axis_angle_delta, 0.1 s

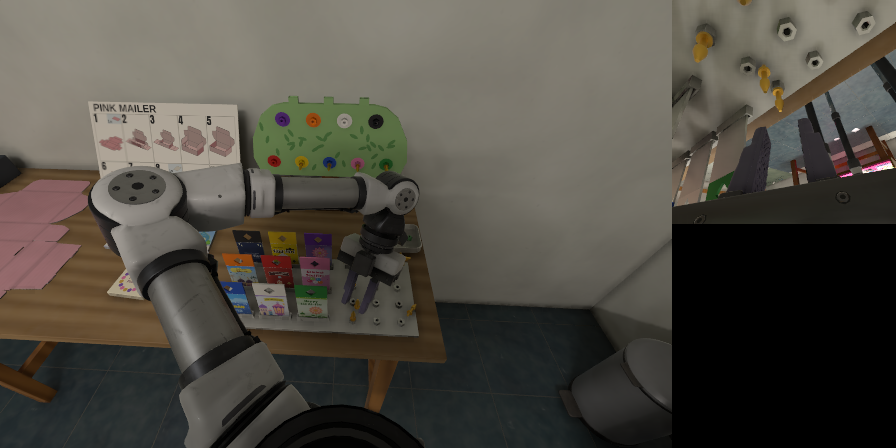R 557 -26 841, -43 27 -86, -53 -85 0, 28. Base. Camera 252 2 1343, 72 2 -69, 3 -100 0

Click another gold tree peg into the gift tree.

position: 0.0 0.0 -0.3; rotation: -0.73 -0.13 -0.67 0.4
